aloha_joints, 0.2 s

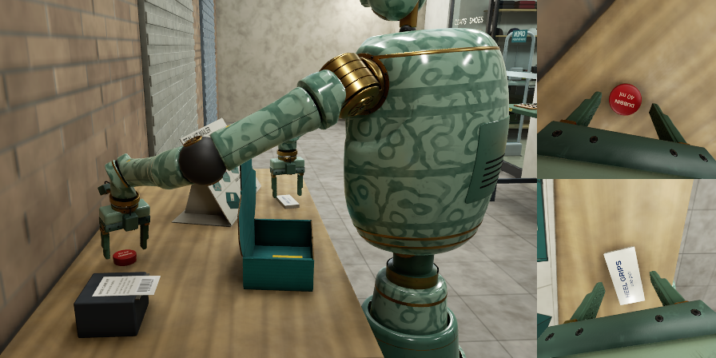R joints 86 19 -114 68 112 -72 102, 537 -145 37, -1 0 -100, -53 -85 1, 79. L joints 51 53 -53 63 92 -78 15, 539 478 37, 19 -4 -98, -18 -98 0, 84. Torso joints 350. Base. Camera -454 1024 525, 65 -71 -27, -73 -68 0
[0.898, 0.924, -0.930, 1.094, 1.598, -1.361, 0.263, 0.76, 1.509, 0.339, -1.997, 1.191, 1.953, -1.260, 1.782, 0.71, 0.350, 0.000, 0.000, 0.000]

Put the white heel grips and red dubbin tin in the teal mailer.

[0.882, 0.897, -0.929, 1.047, 1.575, -1.319, 0.225, 0.76, 1.471, 0.324, -1.997, 1.152, 1.921, -1.227, 1.768, 0.71, 0.350, 0.000, 0.000, 0.000]
